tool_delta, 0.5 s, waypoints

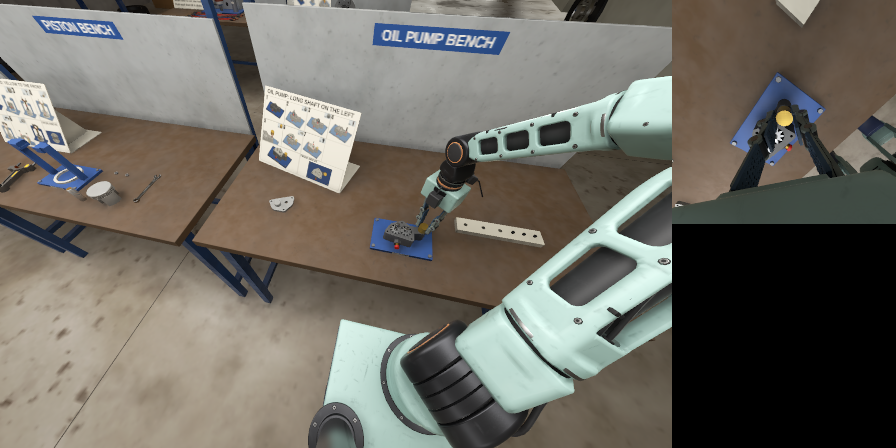R 287 586 414, 0 100 -1, 62 0 -78, 26. Base. Camera 671, 0 82 58, 100 0 0

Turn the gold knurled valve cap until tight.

R499499499500501629474 B500500500
